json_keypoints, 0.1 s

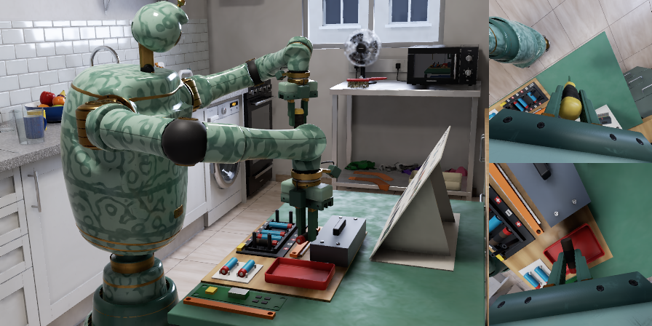R 547 -180 101, 0 1 -100, 91 -42 0, 17. L 430 310 274, -3 4 -100, 78 63 1, 29. Base. Camera 768 -1375 568, -28 93 -24, 96 28 -3
{"right": {"points": [547.2, -181.2, 220.9, 530.4, -172.2, 101.0, 564.1, -187.8, 100.9]}, "left": {"points": [433.9, 304.9, 393.8, 449.5, 325.7, 274.1, 411.4, 294.7, 273.8]}, "base": [0.0, 0.0, 0.000]}

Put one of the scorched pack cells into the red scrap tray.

{"right": {"points": [564.8, -211.8, 194.4, 555.3, -209.5, 74.3, 575.0, -213.3, 74.4]}, "left": {"points": [433.9, 304.8, 394.0, 445.6, 322.5, 274.3, 415.3, 297.9, 274.1]}, "base": [0.1, -0.1, 0.000]}
